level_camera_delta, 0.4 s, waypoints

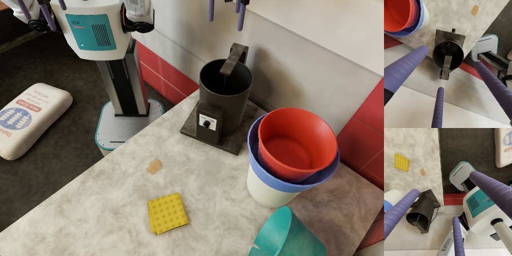R -471 496 808, 0 100 0, -100 0 1, 116. L 123 507 814, 1 100 -1, -100 1 3, 106. Camera 1221, 0 81 58, 100 0 0

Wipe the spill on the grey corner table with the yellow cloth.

R498501498500500500500 L469569447492518492486
